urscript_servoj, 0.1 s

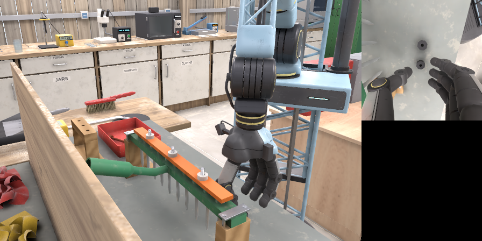R joints 4 31 7 126 -8 23 -135, 574 22 64, 0 0 -100, -82 57 0, 42, tips 0 -36 176, 30 29 178, 0 29 178, -30 29 178. Torso joints 524. Camera 1210 144 495, -85 -38 -36, -40 92 -1
servoj([0.0615, 0.5457, 0.1193, 2.1986, -0.1480, 0.4054, -2.3556])
rq_move(185)
set_thumb([0.000, -0.036, 0.176])
set_index([0.030, 0.029, 0.178])
set_middle([0.000, 0.029, 0.178])
set_ring([-0.030, 0.029, 0.178])
set_torso([0.524])

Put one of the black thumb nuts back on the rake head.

servoj([0.0602, 0.5501, 0.1173, 2.1985, -0.1504, 0.3995, -2.3538])
rq_move(195)
set_thumb([0.000, -0.032, 0.175])
